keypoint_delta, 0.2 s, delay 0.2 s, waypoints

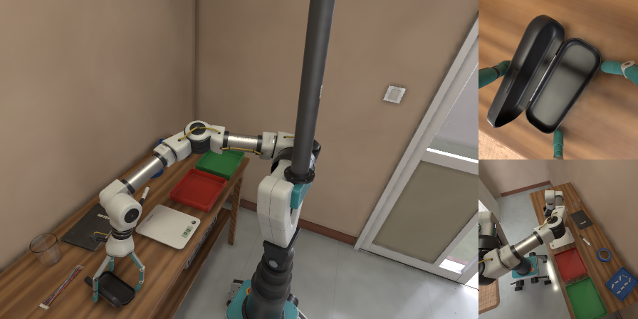R -325 912 508, -15 95 -26, 48 31 82, 130, tips 0 -72 199, 62 36 199, -61 36 199. Base. Camera 938, 6 58 81, 100 -10 0

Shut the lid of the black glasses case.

R514504525499473499459493429t500517500i480488501m521488501 B500500500
